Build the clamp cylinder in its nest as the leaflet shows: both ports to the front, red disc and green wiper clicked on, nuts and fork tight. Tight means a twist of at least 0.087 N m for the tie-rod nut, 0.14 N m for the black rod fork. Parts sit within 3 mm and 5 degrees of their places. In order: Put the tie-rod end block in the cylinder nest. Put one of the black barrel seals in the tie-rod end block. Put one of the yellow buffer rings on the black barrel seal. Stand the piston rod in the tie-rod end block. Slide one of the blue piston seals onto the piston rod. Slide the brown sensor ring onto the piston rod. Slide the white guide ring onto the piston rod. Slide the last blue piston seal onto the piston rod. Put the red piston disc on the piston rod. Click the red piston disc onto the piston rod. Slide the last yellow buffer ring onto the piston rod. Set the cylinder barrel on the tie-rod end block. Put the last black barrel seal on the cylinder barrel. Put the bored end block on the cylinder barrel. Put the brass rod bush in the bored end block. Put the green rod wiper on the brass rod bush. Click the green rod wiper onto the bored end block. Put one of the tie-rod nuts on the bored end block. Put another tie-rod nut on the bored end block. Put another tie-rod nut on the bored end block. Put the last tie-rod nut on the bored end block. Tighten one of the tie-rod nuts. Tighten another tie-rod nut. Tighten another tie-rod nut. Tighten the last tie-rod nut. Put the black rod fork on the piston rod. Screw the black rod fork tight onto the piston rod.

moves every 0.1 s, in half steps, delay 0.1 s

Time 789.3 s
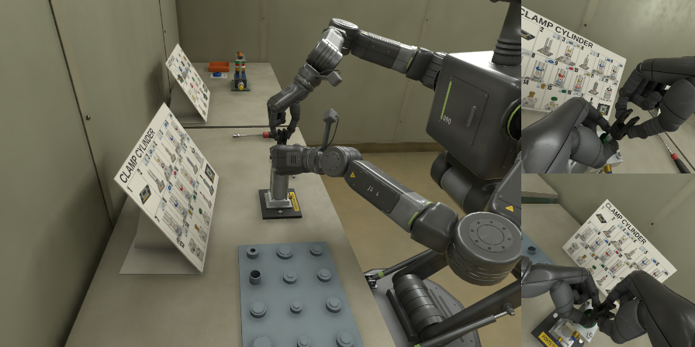C532 R512595455498600497402498479007t514531624i516561625m506545563r490543556l478542551e562546539 L512606453492542590600500508002t516466624i516442625m506455563r490457556l478458551e590595350

R503496497499606497500t504510497i501490497e485474402
R503498499499606497500e489478398
R504498500499606497500
R504496500499604497500e496498398
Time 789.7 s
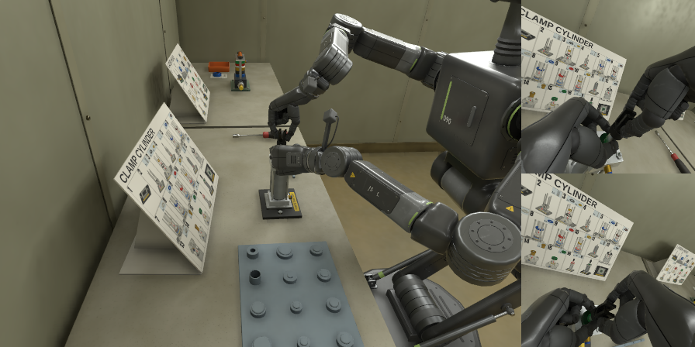C532 R512595454498600497413499550007t514530624i516560625m507545563r490543556l478542551e559541522 L512606453492542590600500509002t516466624i516442625m506455563r490457556l478458551e590595350

R504498500499592497500t503507498i501495498e500500409
R503496499499554497500t500501500i500499500
Rt500499500i500501500
Rt501498500i500501500
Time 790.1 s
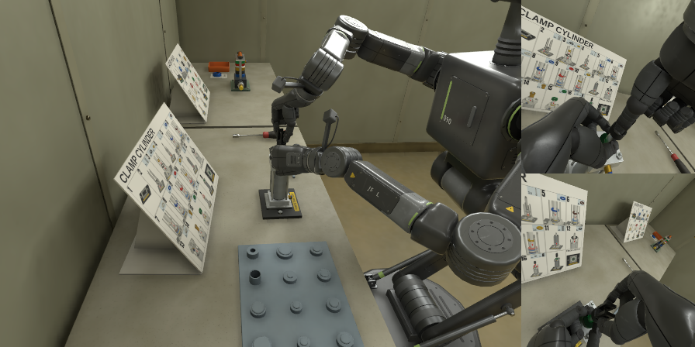C532 R512595454497600497448501586009t513529624i516561625m507545563r490543556l478542551e559541506 L512606453492542590600500508002t516466624i516442625m506455563r490457556l478458551e590595351

Rt501498500i500502500
Rt501498500i500502500
R504498500t500494500i499508500m500499503r500498502l500499502
Rt500496500m500500504r500499504l500499503
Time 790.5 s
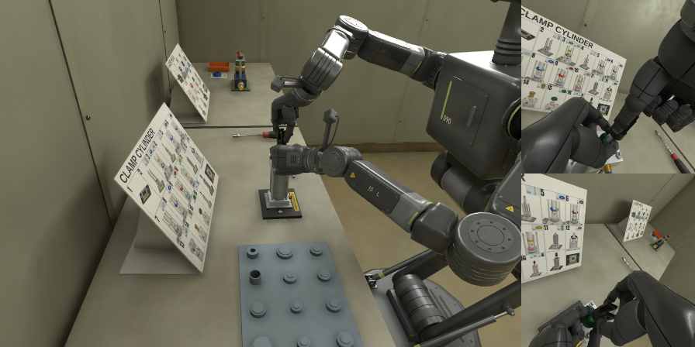C532 R512595454498600497448501586012t514527624i516564625m507545563r490543556l478542551e559541506 L512606453492542590600500508002t516466624i516442625m506455563r490457556l478458551e590595351

Rm500498506r500498507l501498506
Rt501499500i500502500m500499507l500499504
Rm500500506r500499503
Rm500501504r500500502l500500502
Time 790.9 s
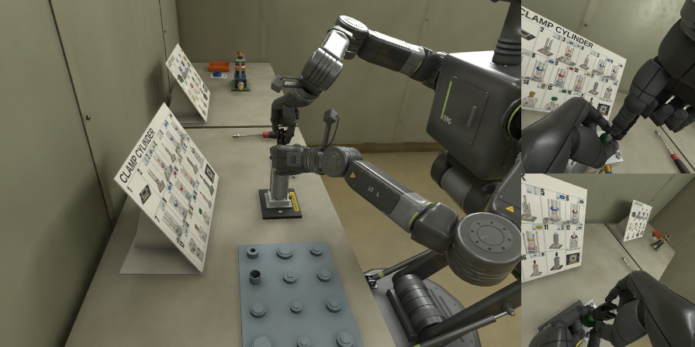C532 R512595454498600497448501586018t515523624i515571625m507543570r490541562l478540556e559541506 L512606453492542590600500508002t516466624i516442625m506455563r490457556l478458551e590595351

Rm500500502r500500502
Rm500500502
Rr500500502l501500502
hold
Rr500499501
Rr500499501l500499501
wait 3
